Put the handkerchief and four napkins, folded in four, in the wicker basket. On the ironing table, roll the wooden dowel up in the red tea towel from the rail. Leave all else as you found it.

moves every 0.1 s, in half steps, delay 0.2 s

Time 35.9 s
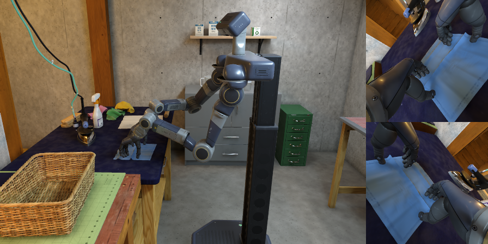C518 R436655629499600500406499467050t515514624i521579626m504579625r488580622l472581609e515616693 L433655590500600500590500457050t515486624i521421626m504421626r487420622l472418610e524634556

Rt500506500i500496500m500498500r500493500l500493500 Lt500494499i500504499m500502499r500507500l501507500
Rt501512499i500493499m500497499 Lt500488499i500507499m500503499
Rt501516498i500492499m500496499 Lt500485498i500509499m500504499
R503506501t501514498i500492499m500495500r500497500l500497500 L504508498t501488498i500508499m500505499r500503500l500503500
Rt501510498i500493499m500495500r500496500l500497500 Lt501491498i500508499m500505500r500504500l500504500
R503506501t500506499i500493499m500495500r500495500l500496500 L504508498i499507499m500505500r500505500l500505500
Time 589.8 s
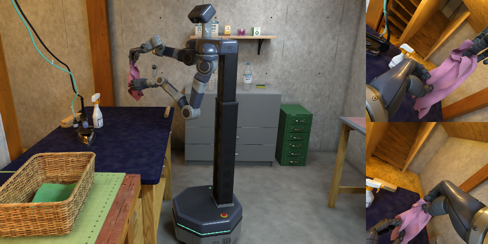C518 R411556749463591516416459536000t514538625i522550625m504550626r487547622l472549609e454538807 L416589744453521586588500548019t515470625i521436625m504436625r488436621l472433610e512620667

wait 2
L504500503
L503500505t500495500i500504500m500503500r500504500l500505500
Lm500504500r500505500l500506500
Lt500495500i500504500m500504500r500505500l500506500
L504498498t500495500i500505500m500504500r500505500l501506500
Lt500495500m500504500r500505500l500506500
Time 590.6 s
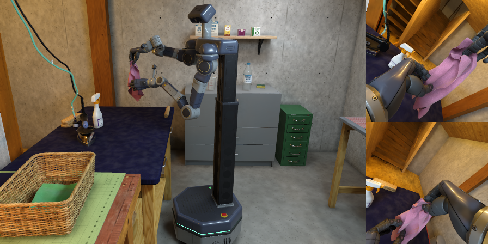C518 R411556749463591516416459536000t514538625i522550625m504550626r487547622l472549609e454538807 L416589745453521586588500548013t515467625i521439625m504438625r488439622l472437610e511620667

Lt500495500i500505500m500504500r500505500l500506500
Lt500495500i500505500m500504500r500505500l500506499
Lt500495500i500505500m500504500r500505500l500506499
Lt500494500i500505500m500504501r500505500l500505500
Lt500493499i500507499m500505500r500505500
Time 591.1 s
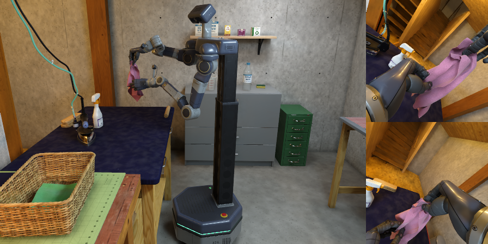C518 R411556749463591516416459536000t514538625i522550625m504550626r487547622l472549609e454538807 L416589745453521586588500548000t515460625i521446626m504445625r487447622l472447609e511620667

Li500507498m500505500r500504500
Lt500497499i500505499m500506500
Lt500493498i499507498m500502499
Lt501486496i498510497m500503498
Lt502480493i498512496m500504497
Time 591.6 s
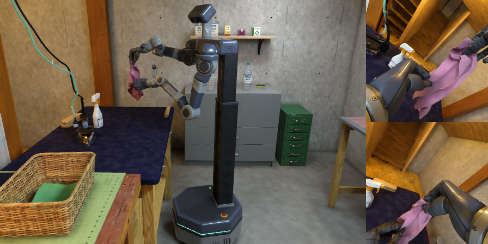C518 R411556749463591516416459536000t514538625i522550625m504550626r487547622l472549609e454538807 L416589745453521586588500548000t515460626i522448626m504450627r487453622l472451610e511620667

Lt502480493
hold
hold
hold
hold
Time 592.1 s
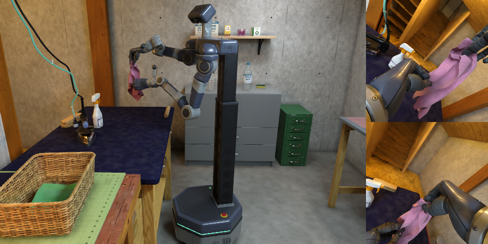C518 R411556749463591516416459536000t514538625i522550625m504550626r487547622l472549609e454538807 L416589745453521586588500548000t515459626i521447626m504450626r487453622l472451610e511620667

hold
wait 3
R503500501494498501500e509502513 L503494487495502498500
R504502504487494502500e520506526 L503490474490504498500
R506504508485494501500e527506536 L504486467486504498500
R507506510480492501500e538502541 L503482465483506497500
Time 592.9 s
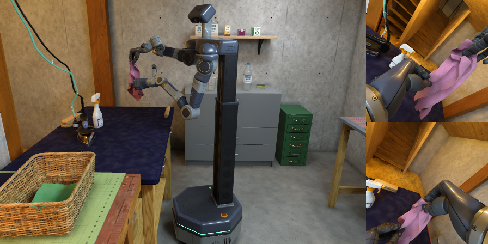C518 R411556749462592512416460537000t514538625i522550625m504550626r487547622l472549609e455538808 L416589743454523586588501547000t515459626i521447626m504450626r487453622l472451610e511620667

R506508508478490500500e543510546 L502476463483506497500
R507508510478490500500e541526542 L500472464481506498500
R505510511476490501500 L501468466480508496500
R505510511473490500500 L500464469479508497500
R506510513473490500500 L499462471479508497500
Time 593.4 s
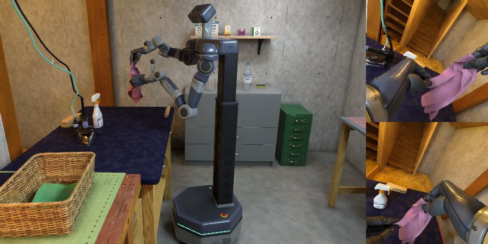C518 R412559752462592488412468536000t514538625i522550625m504550626r487547622l472549609e467545822 L416583733461540583591506540000t515459626i521447626m504450626r487453622l472451610e505618664

R506510513474488502500 L499460476478508495500
R506510513474488502500e546580517 L500458478478508495500
R505510511474490502500 L500456482479508497500
R505510511474490502500 L499456485479506497500
R506508508476490501500 L499456489480506496500
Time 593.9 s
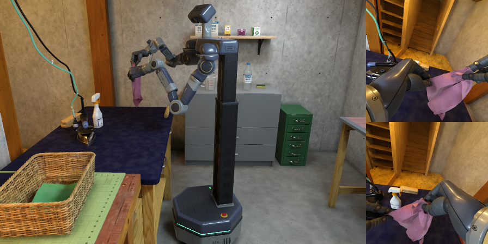C518 R413562754464585461409477534000t514538625i522550625m504550626r487547622l472549609e480565828 L415573726469559575594511531000t515459626i521447626m504450626r487453622l472451610e490610664

R506508508478492500500 L497458495483506497500
R504508509480492501500 L498460496484506499500e455452500
R504508507483494502500 L498466501486506498500
R504506504487494500500 L499472503490504498500
R505502502493496499500 L503484501495502498500
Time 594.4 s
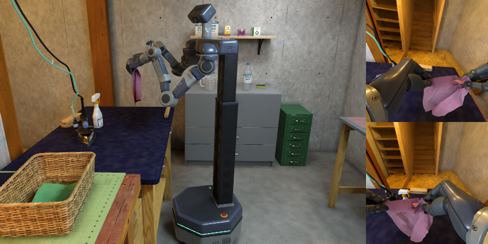C518 R413564756467575443407482531000t514538625i522550625m504550626r487547622l472549609e490578828 L414563725474570566596513524000t515458626i521447626m504450626r487453622l472451610e479599665

hold
L503498496
hold
hold
hold
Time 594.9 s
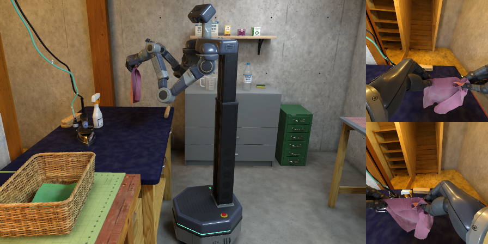C518 R414565757468572439406484530000t514538625i522550625m504550626r487547622l472549609e494583827 L414560725476573564597513523000t515458626i521447626m504450626r487453622l472451610e475594665

hold
hold
hold
Rt502510496i499496498m500502499r500506501l499505501
Rt501496499i500513502m500513500r499518502l498513501
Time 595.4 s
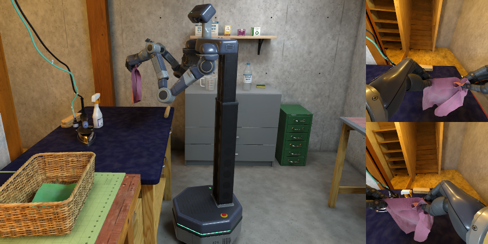C518 R414565757468572439406484530000t514538625i522550625m504550626r487547622l472549609e494583827 L414560725476573564597513523000t515458626i521447626m504450626r487453622l472451610e475594665

Rt501485500i500521501m500522501r499521501l500523500
Rt501482500i499523500m500519500r500519499
Ri499513498r501511498l502510499
Rt500494500i499505499r501506499l501506499
hold
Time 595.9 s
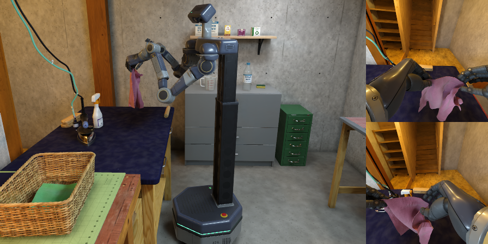C518 R414565757468572439406484530034t515523624i521572626m504571625r487570622l472571609e494583827 L414560725476573564597513523000t515458626i521447626m504450626r487453622l472451610e475594665

Rm500501500r500502500
R504500512496500500500
R504500527489498501500t500499500i500501500m500502500l500501500
R503500534487498502500r500501500l500501500
R503500534487498502500i500502500r500501500l500502500
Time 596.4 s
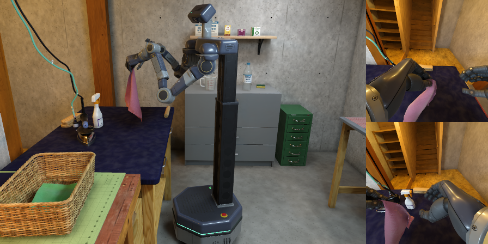C518 R414565760469570436406485530037t515521625i521573626m504573625r487574622l472575609e497586826 L414560725476573564597513523000t515458626i521447626m504450626r487453622l472451610e475594665

R502498532488498499500t500499500m500501500
R503498530488498499500e523512497
R504500518
hold
R502498499
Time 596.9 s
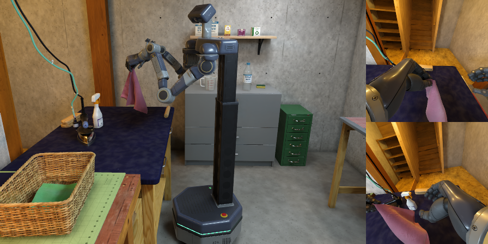C518 R414565768470563428405489530040t515520625i521575626m504574625r487574622l472577609e504591825 L414560725476573564597513523000t515458626i521447626m504450626r487453622l472451610e475595665

hold
hold
hold
hold
hold
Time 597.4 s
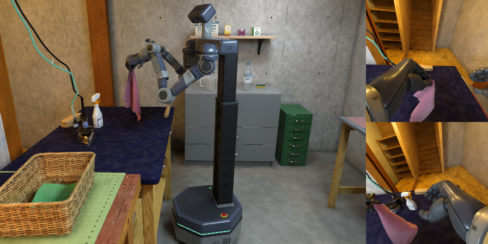C518 R414565768470563428405489530040t515520625i521575626m504574625r487574622l472577609e504591825 L414560725476573564597513523000t515458626i521447626m504450626r487453622l472451610e475594665

hold
hold
hold
hold
hold
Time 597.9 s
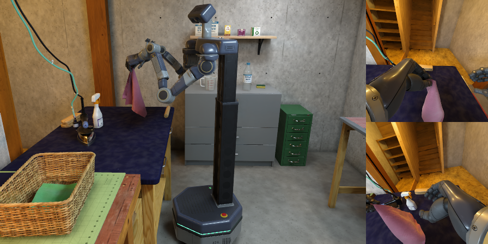C518 R414565768470563428405489530040t515520625i521575626m504574625r487574622l472577609e504591825 L414560725476573564597513523000t515458626i521447626m504450626r487453622l472451610e475594665

hold
hold
hold
hold
hold
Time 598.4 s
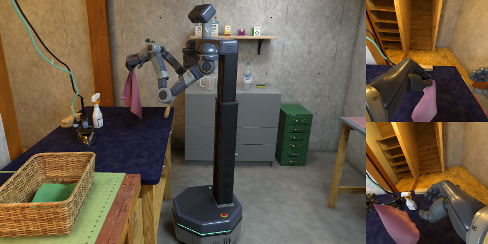C518 R414565768470563428405489530040t515520625i521575626m504574625r487574622l472577609e504591825 L414560725476573564597513523000t515458626i521447626m504450626r487453622l472451610e475594665

hold
hold
hold
hold
hold
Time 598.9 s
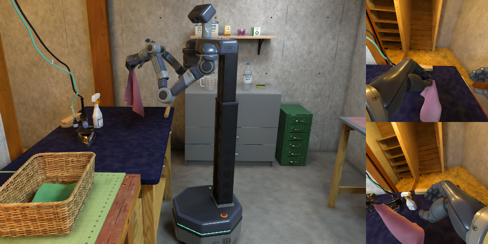C518 R414565768470563428405489530040t515520625i521575626m504574625r487574622l472577609e504591825 L414560725476573564597513523000t515458626i521447626m504450626r487453622l472451610e475594665

hold
hold
hold
hold
hold
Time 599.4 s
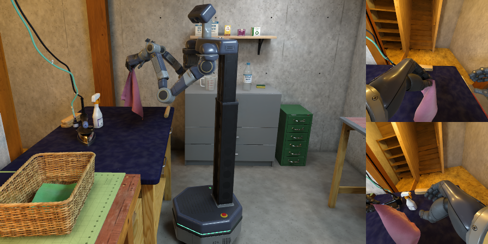C518 R414565768470563428405489530040t515520625i521575626m504574625r487574622l472577609e504591825 L414560725476573564597513523000t515458626i521447626m504450626r487453622l472451610e475594665

hold
hold
hold
hold
hold
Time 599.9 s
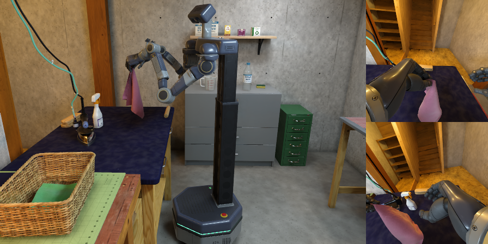C518 R414565768470563428405489530040t515520625i521575626m504574625r487574622l472577609e504591825 L414560725476573564597513523000t515458626i521447626m504450626r487453622l472451610e475594665

hold
hold
hold
hold
hold
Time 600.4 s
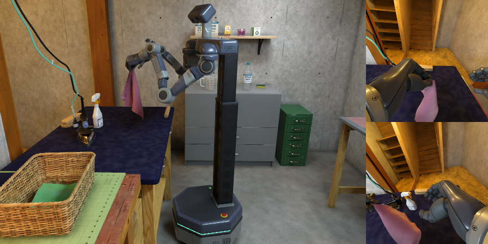C518 R414565768470563428405489530040t515520625i521575626m504574625r487574622l472577609e504591825 L414560725476573564597513523000t515458626i521447626m504450626r487453622l472451610e475594665

hold
hold
hold
hold
hold
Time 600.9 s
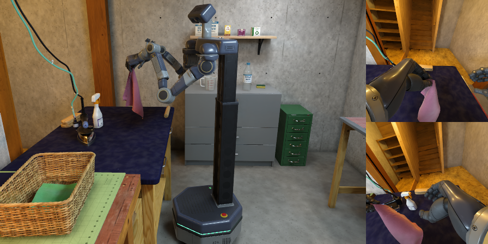C518 R414565768470563428405489530040t515520625i521575626m504574625r487574622l472577609e504591825 L414560725476573564597513523000t515458626i521447626m504450626r487453622l472451610e475594665

hold
hold
hold
hold
hold
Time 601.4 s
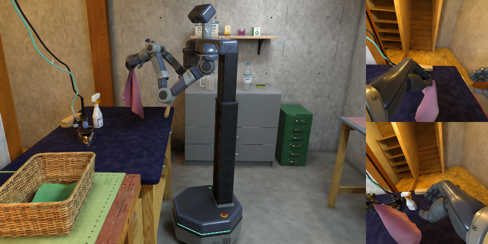C518 R414565768470563428405489530040t515520625i521575626m504574625r487574622l472577609e504591825 L414560725476573564597513523000t515458626i521447626m504450626r487453622l472451610e475594665

hold
hold
hold
hold
hold
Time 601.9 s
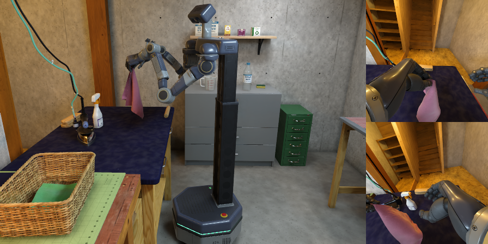C518 R414565768470563428405489530040t515520625i521575626m504574625r487574622l472577609e504591825 L414560725476573564597513523000t515458626i521447626m504450626r487453622l472451610e475594665

hold
hold
hold
hold
hold
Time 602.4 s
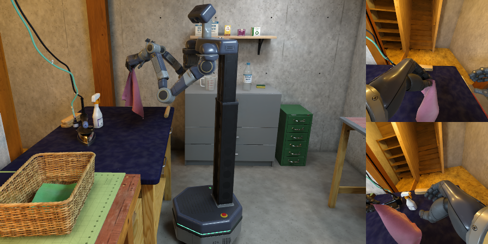C518 R414565768470563428405489530040t515520625i521575626m504574625r487574622l472577609e504591825 L414560725476573564597513523000t515458626i521447626m504450626r487453622l472451610e475594665

hold
hold
hold
hold
hold
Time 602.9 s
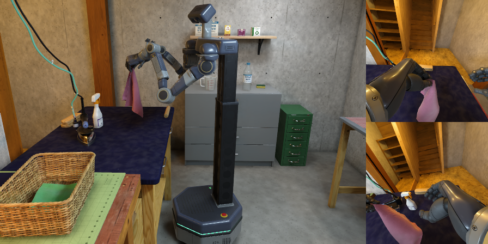C518 R414565768470563428405489530040t515520625i521575626m504574625r487574622l472577609e504591825 L414560725476573564597513523000t515458626i521447626m504450626r487453622l472451610e475594665

hold
hold
hold
hold
hold
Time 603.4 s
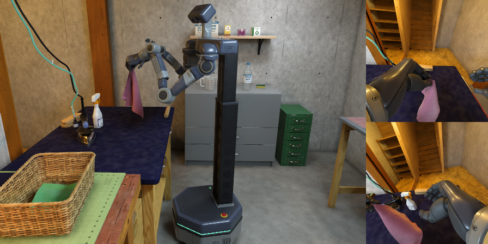C518 R414565768470563428405489530040t515520625i521575626m504574625r487574622l472577609e504591825 L414560725476573564597513523000t515458626i521447626m504450626r487453622l472451610e475594665

hold
hold
hold
hold
hold
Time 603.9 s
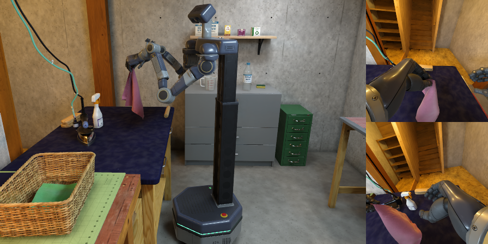C518 R414565768470563428405489530040t515520625i521575626m504574625r487574622l472577609e504591825 L414560725476573564597513523000t515458626i521447626m504450626r487453622l472451610e475594665

hold
hold
hold
hold
hold
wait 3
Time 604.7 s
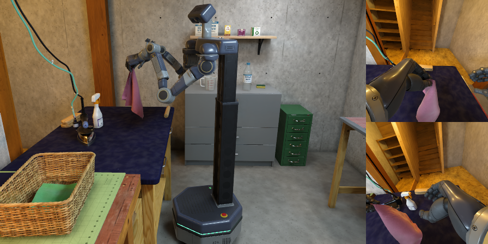C518 R414565768470563428405489530040t515520625i521575626m504574625r487574622l472577609e504591825 L414560725476573564597513523000t515458626i521447626m504450626r487453622l472451610e475594665

hold
hold
hold
hold
hold
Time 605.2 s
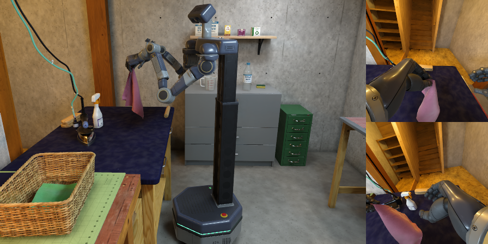C518 R414565768470563428405489530040t515520625i521575626m504574625r487574622l472577609e504591825 L414560725476573564597513523000t515458626i521447626m504450626r487453622l472451610e475594665

hold
hold
R509524496496496500500i500499500 L502494499489512505500
R513552494491492500500m500499500l500499500 L499490498480526510500
R514558493488492499500 L497488499478530511500
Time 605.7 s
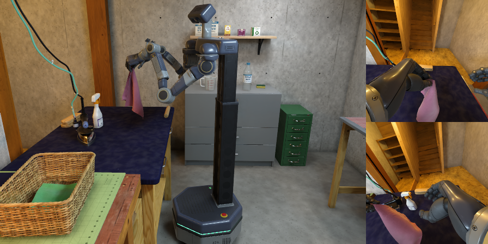C518 R414565768470563428405489529040t515520625i521575626m504575625r487574622l472577609e506593823 L414560725476574563597513521000t515458626i521447626m504450626r487453622l472451610e474594665

R514556493490494498500t500501500 L497488499478528509500
R513556496491494500500 L500488500478528509500
R513554496491492500500i500499500r500499500e520552437 L499488498478528511500
R513550494490492498500e508552429 L499490498478528511500
R511548495490492498500m500499500e506544430 L500490500478528511500
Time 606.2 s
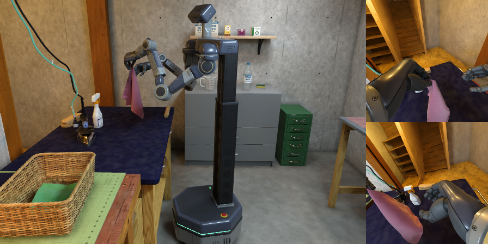C518 R417582767476555420403492524039t515520625i521574626m504574625r487574622l472576609e515609808 L413558725485585551597524490000t515458625i521447626m504450626r487453622l472451610e469587661

R511544495490492498500e503536434 L500490500478528511500
R511542495492492497500t500501500i500499500m501500500l500499500e500530437 L503490501478528511500
R511540495493492499500m500499500e499524445 L503492501478528509500
R510536497491492500500t500502500m500500501r500499500e498518452 L503492501478528509500
R508534498490492498500t500501500m500499500e496514460 L503492501478530511500
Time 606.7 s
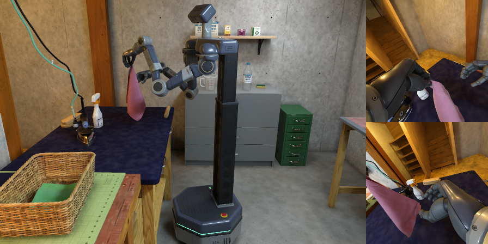C518 R420594765483547414402495517037t515521625i521572626m504573625r487574622l472576609e516620789 L413556725488593535587527459000t514458625i521447626m504450626r487453622l472451610e465579659

R507530496490492498500l500499500e495510467 L503492501478530511500
R507526496490494498500 L504494500485528514500
R507522496491494500500 L504494500489528519500
R505518497491492500500 L505496497489528519500
R504514498490492498500r500499500 L505494497489528519500
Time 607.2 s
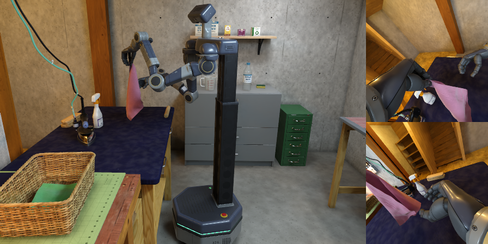C518 R422603765490539408401498510035t515522625i521572625m504572625r487573622l472575609e515622780 L412555725485596521568526432000t514458625i521447626m503450626r487453622l472451610e463574658

R504508498490492498500 L504494500489528519500
R504506498493494499500 L505496502490528521500
R502502499496496500500 L504496500490528521500
L506496499489528519500
L506496499489530519500
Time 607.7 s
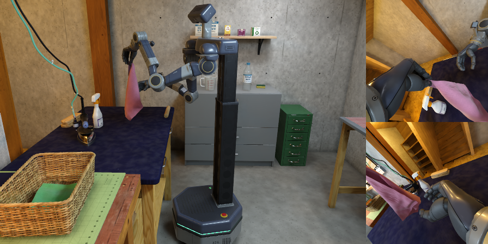C518 R422606764497531405400499503035t515522625i521572625m504572625r487572622l472574609e515622781 L412554726472594517541528413000t514458625i521447626m503450626r487453622l472451610e463573656

L506496499489530519500
L504496498489528519500
L504498500490528521500
L506498499490528521500
L506498499489528519500
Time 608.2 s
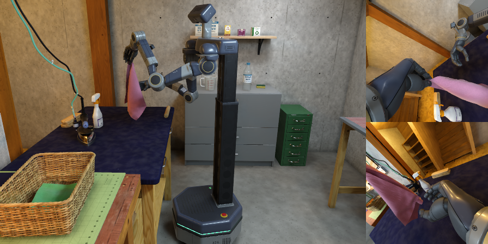C518 R422606764497530405400499503035t515522625i521572625m504572625r487572622l472574609e515622781 L413553726460590516514523404000t514458625i521447626m503450626r487453622l472451610e463572655

L504498500489530519500
L504498500491528518500
L504498498495516512500
L504498498497504504500
hold
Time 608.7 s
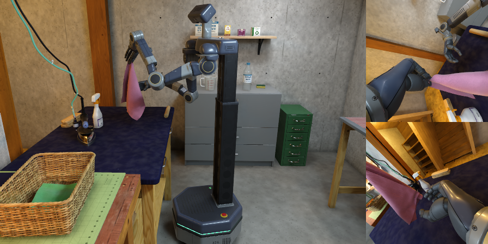C518 R422606764497530405400499503035t515522625i521572625m504572625r487572622l472574609e515622781 L413552727448583521481513403000t514458625i521448626m503449626r487453622l472451610e462570655

hold
hold
hold
hold
hold
